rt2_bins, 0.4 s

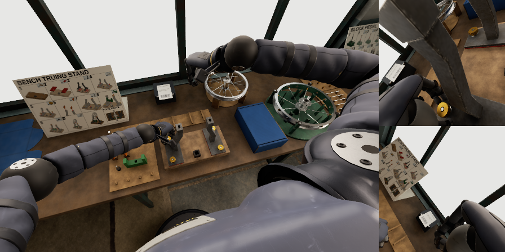R 501 -240 376, 20 6 -98, 94 26 21, 0, tips 14 38 124, 19 49 125, 6 44 68, -10 41 60, -22 40 55. L 506 -118 63, -1 0 -100, -61 79 1, 33, tips 15 -23 124, 24 -71 126, 6 -71 125, -10 -40 66, -22 -39 59. Base. Head -27 57. Camera 113 -32 773, 49 -25 -84, -45 -89 0

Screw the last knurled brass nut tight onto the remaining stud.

0 128 128 128 128 128 128 254 128 128 128 128 128 128 128 128 128 128 128 128 128 128 128 130 128 128 127 127 130 199 127 124 128 128 135 128 128 133 128 128 128 128 128 128 128 128 128 128 128 128
